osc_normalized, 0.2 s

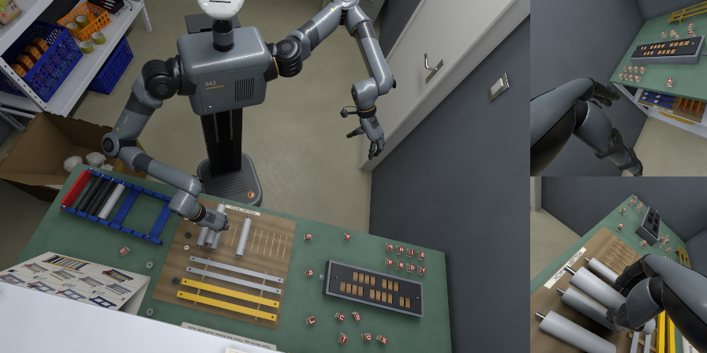R 486 -163 136, -4 -5 -100, 53 85 -7, 26, tips 17 25 123, 25 68 124, 6 68 125, -13 42 57. L 399 442 324, 0 0 -100, -90 -43 0, 96, tips 17 13 122, 29 -106 123, 6 -107 125, -18 -107 121. Base. Camera 788 -160 1178, -38 21 -90, 31 95 9

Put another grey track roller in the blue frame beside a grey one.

[-0.144, -0.241, 0.002, -0.002, 0.003, -0.010, 0.76, 0.000, 0.000, 0.000, 0.000, 0.000, 0.000, 0.000, 0.000, 0.000, 0.000, 0.000, 0.000, 0.000, 0.000, 0.000, 0.000, 0.000, 0.000, -1.00, 0.000, 0.000, 0.000, 0.000, 0.000, 0.000, 0.000, 0.000, 0.000, 0.000, 0.000, 0.000, 0.000, 0.000, 0.000]
